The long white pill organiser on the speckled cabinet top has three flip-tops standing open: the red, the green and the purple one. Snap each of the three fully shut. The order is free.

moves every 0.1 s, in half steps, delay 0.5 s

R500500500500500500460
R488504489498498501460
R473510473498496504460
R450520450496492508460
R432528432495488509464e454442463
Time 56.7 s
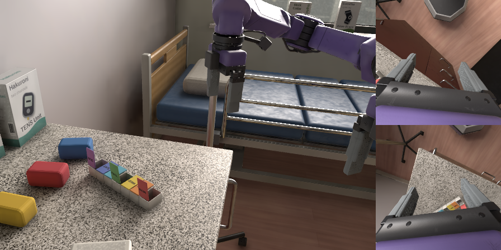C527 R522571425500600500537500407094e582537479 L569567338500600500537500407094e610503265

R420532421493486511500
R415534414492486512500
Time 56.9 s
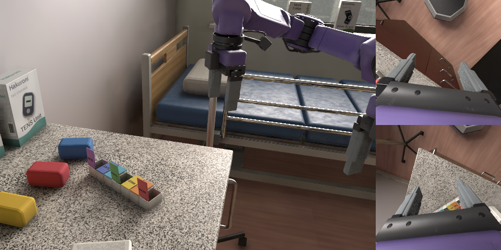C527 R521571425500600500537500407054e582537479 L569567338500600500537500407094e610503265

R414534416492486515500
R415532414492486515500
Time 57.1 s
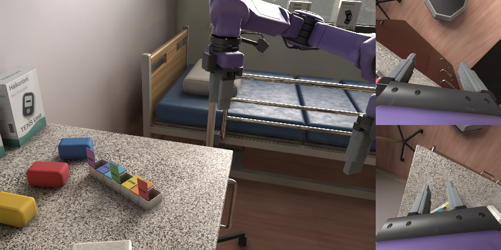C527 R518573421498600499539500408014e580532477 L569567338500600500537500407094e610503265

R415532414492486515500
R415532414490486513500
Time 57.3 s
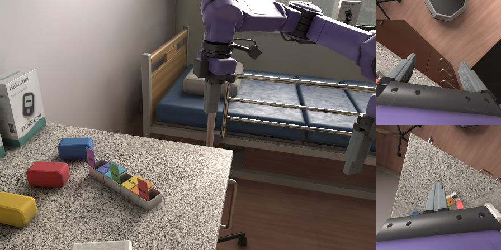C527 R511576414496600498543500410000e575527473 L569567338500600500537500407094e610503265

R414534416490484513500
R414534416492484515500
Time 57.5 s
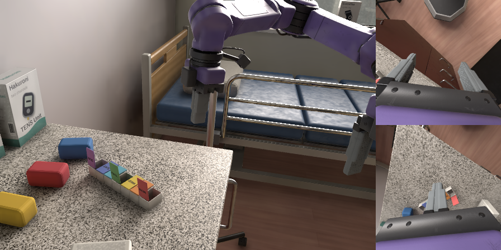C527 R503579407492600495547500412000e569523467 L569567338500600500537500407094e610503265

R423530424493486514500
R436524436493490511500
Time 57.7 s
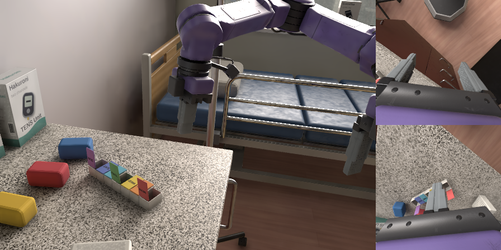C527 R498581401489599493549500413000e566521464 L569567338500600500537500407094e610503265

R457514458496494508500
R478508477497496505500
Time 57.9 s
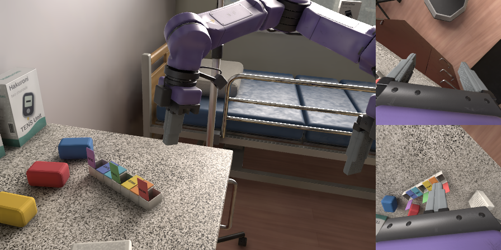C527 R488585392486598490554499416000e558520453 L569567338500600500537500407094e610503265

hold
hold
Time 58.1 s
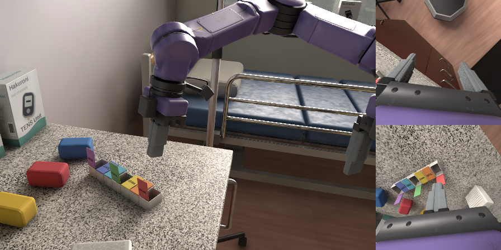C527 R483587386483598488557499418000e556521450 L569567338500600500537500407094e610503265

hold
R497502500
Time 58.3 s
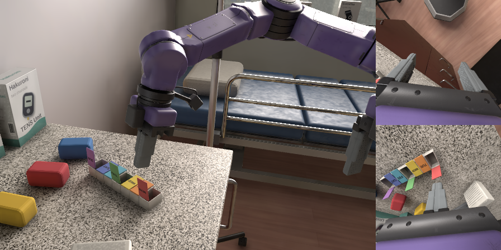C527 R477590380481597485560500420000e551523441 L569567338500600500537500407094e610503265

R491520492
R484542484
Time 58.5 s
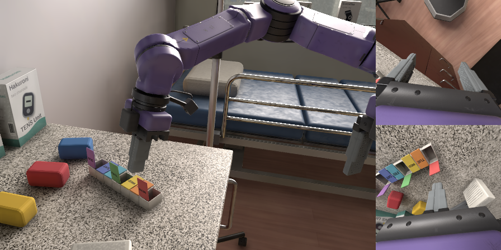C527 R476590379480597484561500420000e550523441 L569567338500600500537500407094e610503265

R489552491500502500500
R502548506
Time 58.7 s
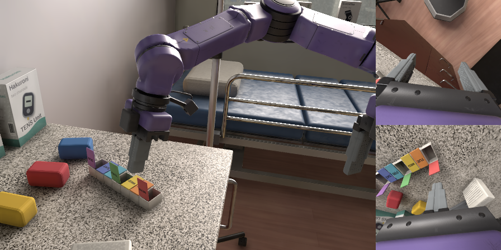C527 R476590379480597484561500421000e550523441 L569567338500600500537500407094e610503265

R522532529
R537520544
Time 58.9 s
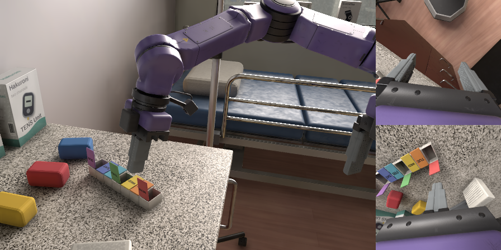C527 R475591379479597484561500421000e550524440 L569567338500600500537500407094e610503265

R543522555
R542534551
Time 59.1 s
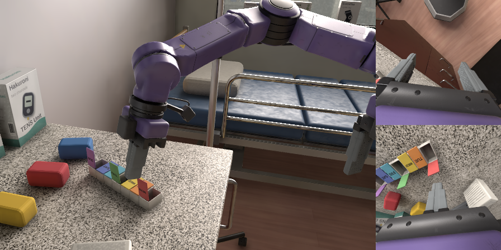C527 R474594377480597484561500421000e549525439 L569567338500600500537500407094e610503265

R530548535e519534544
R515552518e509554529
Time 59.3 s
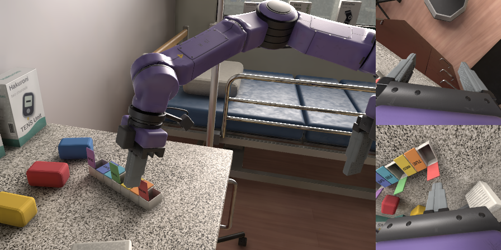C527 R475599379480597484560500420000e549527440 L569567338500600500537500407094e610503265

R505554506502500499500e500570516
R501550502e498564507
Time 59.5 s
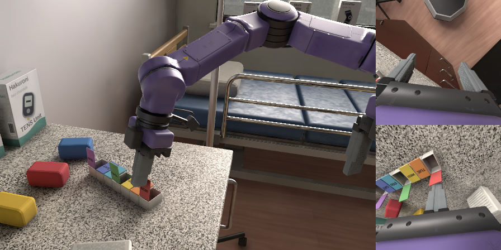C527 R479601384479596484560500420000e552527446 L569567338500600500537500407094e610503265

R502544499e497546503
R502544499e499536498 Le500506500
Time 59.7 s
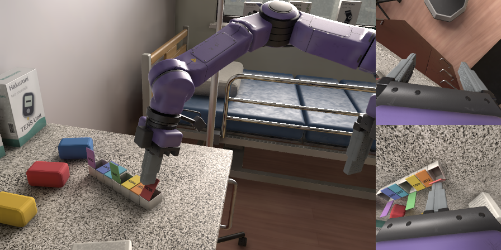C527 R482604388479596484560500420000e554529450 L569567338500600500537500407094e610503265

R501526502e503520503
R501506502
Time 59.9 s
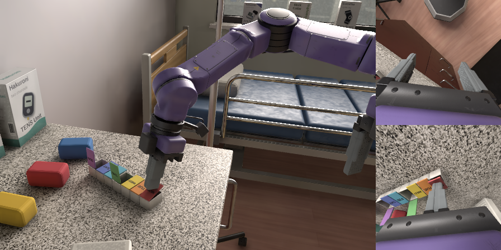C527 R482609388479597484560500420000e554535452 L569567338500600500537500407094e610503265

R501502502
R501500502
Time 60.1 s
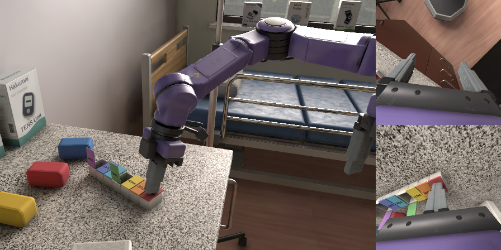C527 R482610388478596484560501420000e554537452 L570567338500600500537500407094e610503265

hold
hold
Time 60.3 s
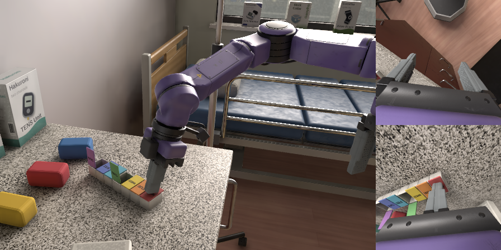C527 R483610388477596484560501420000e554540453 L570566338500600500537500407094e610503265

hold
R487482497
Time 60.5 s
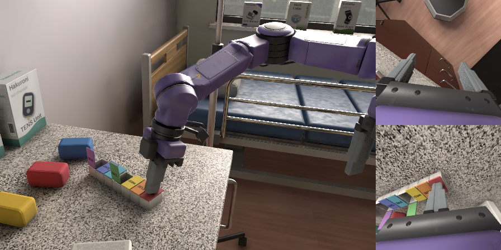C527 R482610388479597485560500420000e554540453 L569567338500600500537500407094e610504265

R471464496498500501500
R444450489497500503500
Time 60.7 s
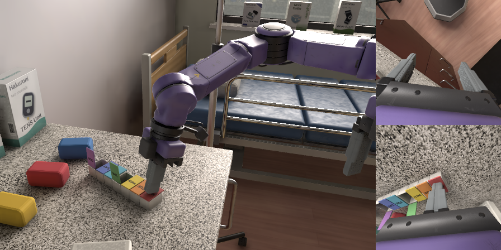C527 R483610388479597485560500420000e554540453 L569567338500600500537500407094e610504265

R423454483498500504500
R408466483498498504500
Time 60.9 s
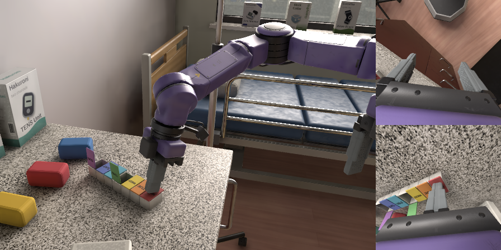C527 R483610388479597485560500420000e554540453 L569567338500600500537500407094e610504265

R406476490497498505500
R416488518
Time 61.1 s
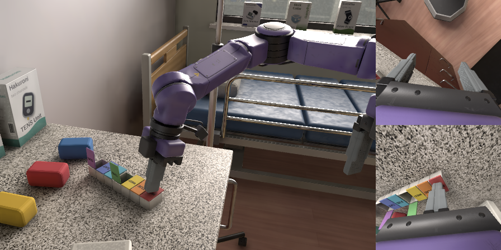C527 R481607388479597484560500420000e554540452 L569567338500600500537500407094e610503265

R436494545497500505500
R476502565
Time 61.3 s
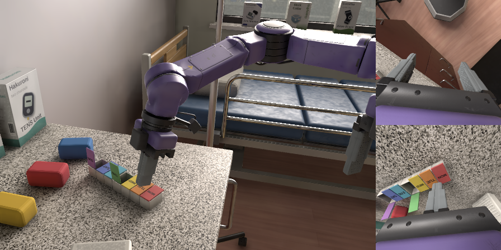C527 R476604388479596484560500420000e553539451 L569567338500600500537500407094e610503265

R512506568
R535520564
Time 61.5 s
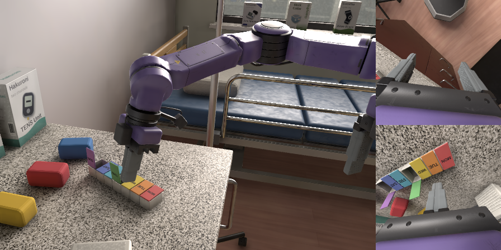C527 R468601386478596483561500420000e550538444 L569567338500600500537500407094e610503265

R541534555
R531548537
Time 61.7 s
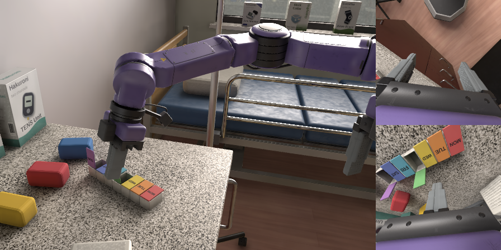C527 R459600389477596482561500421000e547539437 L569567338500600500537500407094e610503265

R517554520
R505558506
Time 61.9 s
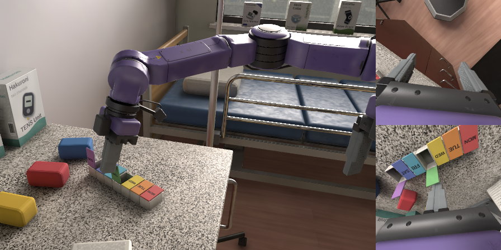C527 R459600395476595481561500421000e548539441 L569567338500600500537500407094e610503265

R502556499
R502554499
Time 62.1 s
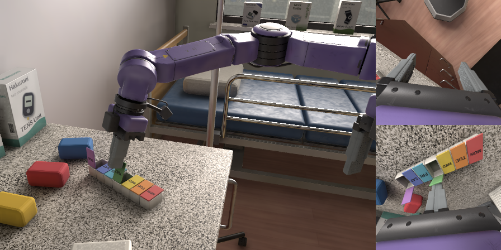C527 R463603400475595481561500421000e551540447 L569567338500600500537500407094e610504265

R502556499
R502536499
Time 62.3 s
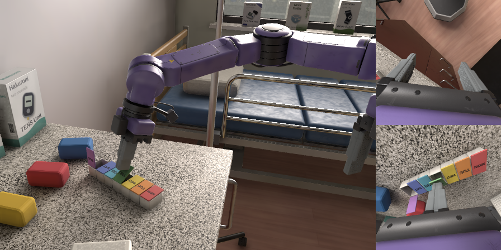C527 R465607403475595481561500421000e552541450 L569567338500600500537500407094e610504265

R501514502
R501508502
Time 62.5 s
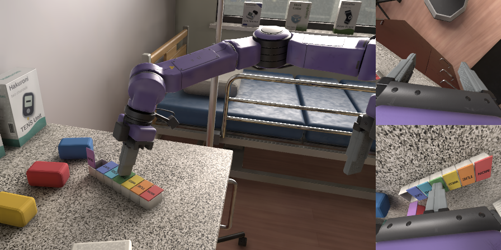C527 R465610403474595481561500420000e552542450 L570566338500600500537500407094e610503265

hold
hold
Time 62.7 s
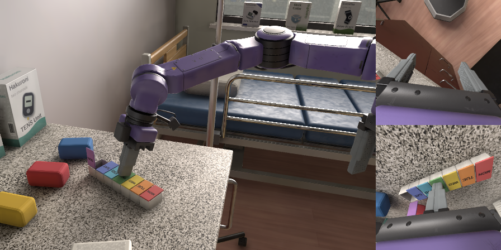C527 R465610403472594481561501420000e552543450 L571566338499600500537500407094e610503265

hold
hold
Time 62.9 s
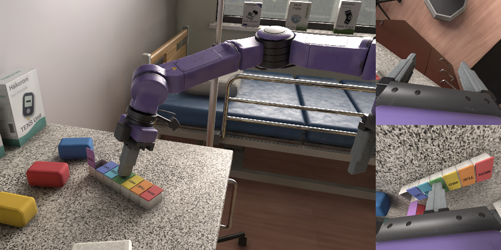C527 R465610403474595481561501421000e552542450 L570567338500600500537500407094e610504265

R489484496498500504500
R472462495496500511500
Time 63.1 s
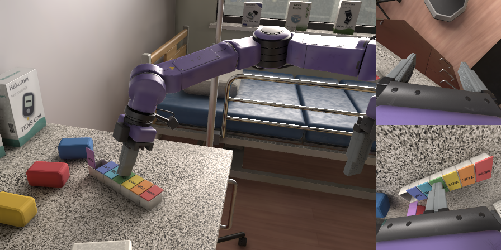C527 R465610403475595481561500421000e552542450 L569567338500600500537500407094e610504265

R443446488493500519500
R421450483492498525500
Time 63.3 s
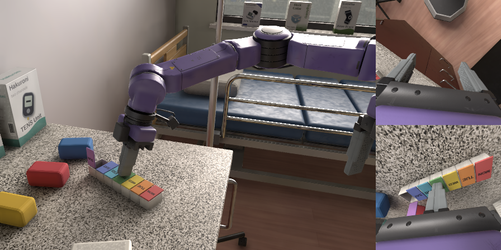C527 R465609403475595481561500421000e552542450 L569567338500600500537500407094e610504265

R408462483492498528500
R405474493492498528500
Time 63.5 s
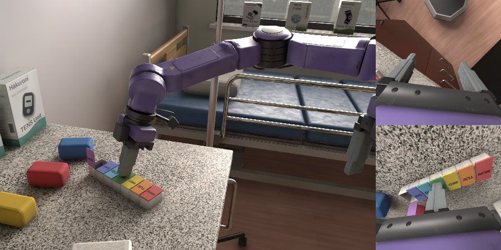C527 R465609403475595481561500421000e552542450 L569567338500600500537500407094e610504265

R417486520490500529500
R438492547492500528500
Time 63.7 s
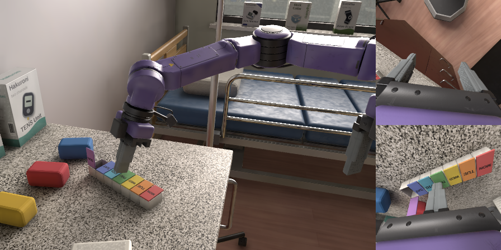C527 R462606402471594480561501421000e552542450 L569567338500600500537500407094e610504265

R476498565494500521500
R512504568
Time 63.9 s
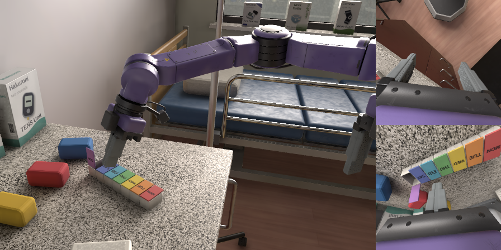C527 R453601400463590476561505421000e550542445 L569567338500600500537500407094e610503265

R535520564
R541536555
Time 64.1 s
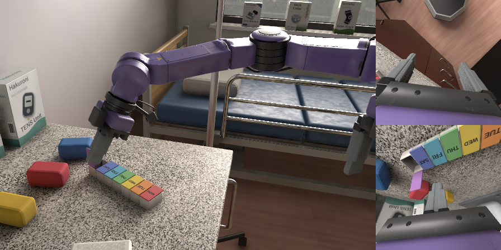C527 R445599400456586474561507421000e548543441 L569567338500600500537500407094e610503265

R529548538
R518556521
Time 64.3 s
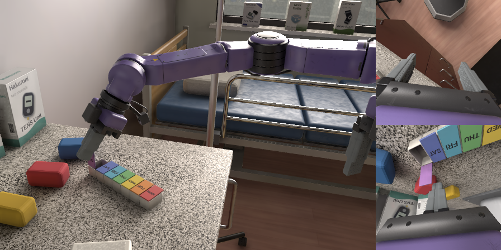C527 R441599406450582472560510421000e549544443 L569567338500600500537500407094e610503265

R508558506
R504560499
